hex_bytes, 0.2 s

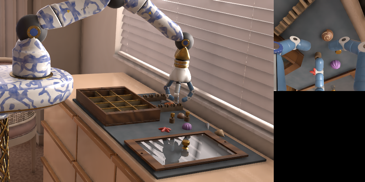R 203 538 1762, -2 100 -1, 74 1 -68, 38, tips 0 -27 133, 23 14 133, -23 14 133. Base. Camera 614, 2 27 96, 100 -7 0

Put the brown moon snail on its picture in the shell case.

8628C08037E77FC81FBC4800800800800800800800800800800800800
